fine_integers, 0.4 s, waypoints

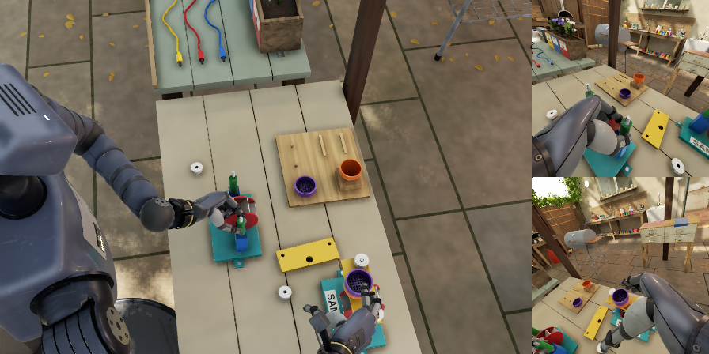R 500 -262 303, 7 76 -64, 100 -9 0, 96, tips 15 -12 123, 21 106 124, 4 106 125, -13 107 122, -28 104 102. L 420 41 135, 48 -47 -74, -70 -71 0, 5, tips 19 -32 124, 19 -59 126, 7 -45 63, -10 -43 56, -22 -42 51. Base. Camera 189 -553 1403, 23 46 -86, 91 -41 2
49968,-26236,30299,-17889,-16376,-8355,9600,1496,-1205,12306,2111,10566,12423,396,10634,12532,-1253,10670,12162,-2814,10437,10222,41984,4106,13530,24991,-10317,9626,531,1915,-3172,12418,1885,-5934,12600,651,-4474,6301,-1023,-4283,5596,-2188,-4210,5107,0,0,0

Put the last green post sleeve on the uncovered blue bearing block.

49953,-26237,30322,-17977,-16313,-8357,9600,1492,-1201,12307,2112,10562,12425,393,10631,12533,-1256,10666,12164,-2815,10434,10224,41953,4069,12313,24988,-10319,9620,0,2069,-5189,11694,1964,-3766,11696,653,-4476,6293,-1035,-4307,5558,-2147,-4210,5112,20,0,0
